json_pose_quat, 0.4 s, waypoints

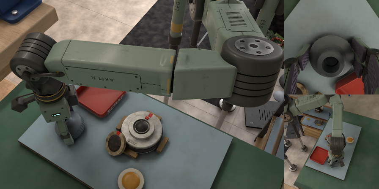R 681 -169 38, 1 0 -100, -70 -71 0, 69. Camera 870 165 652, -49 -29 -82, -51 86 -1
{"arm": {"position": [0.681, -0.169, 0.038], "rotation": [0.000, 0.926, -0.378, 0.005], "gripper": 0.069}}

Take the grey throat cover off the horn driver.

{"arm": {"position": [0.681, -0.169, 0.037], "rotation": [0.000, 0.926, -0.378, 0.000], "gripper": 0.082}}
